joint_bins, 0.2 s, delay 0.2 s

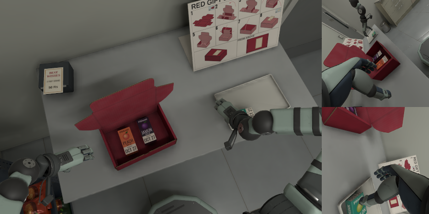R joints 144 57 16 138 41 38 -49, 418 -317 104, 7 -30 -95, 98 20 1, 69, tips 13 -1 105, 17 80 105, 3 80 106, -11 81 102. L joints 143 45 21 106 14 -40 -104, 465 218 182, 5 0 -100, -11 99 -1, 69, tips 12 1 104, 18 -80 105, 4 -80 105, -11 -81 102. Torso joints 781. Base. Camera 239 54 1038, 31 -17 -93, -44 -90 2

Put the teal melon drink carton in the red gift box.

135 133 119 121 142 126 149 218 128 128 128 128 128 128 128 128 128 128 128 128 128 128 128 128 128 128 128 217 128 128 128 128 128 128 128 128 128 128 128 128 128 128 128 128
